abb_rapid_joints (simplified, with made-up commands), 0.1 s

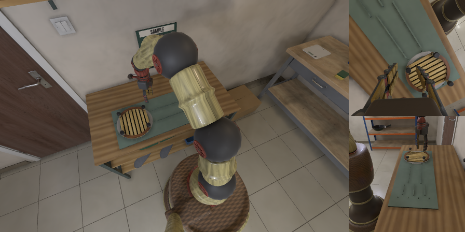R joints -7 21 30 81 1 47 130, 652 78 186, 1 1 -100, -84 55 -1, 56. Torso joints 243. Camera 40 164 938, 46 -21 -86, -41 -91 0
MoveAbsJ [-6.9,21.3,29.6,80.9,0.5,47.0,129.7], v10, fine, tool0;
g_MoveTo 55.7;
Set_torso [243.0];

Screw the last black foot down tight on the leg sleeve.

MoveAbsJ [-6.7,20.8,29.3,81.1,-0.1,47.9,127.8], v100, fine, tool0;
g_MoveTo 59.7;
